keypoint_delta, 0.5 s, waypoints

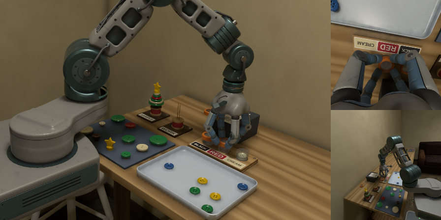R 213 510 976, 0 100 0, -20 0 98, 35, tips 0 -25 156, 26 0 156, 0 29 157, -28 0 157. Base. Camera 560, 3 40 92, 100 -6 0

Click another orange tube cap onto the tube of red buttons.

R499502500499499514504499486t500528485i461500474m500458472r540500475 B501500499
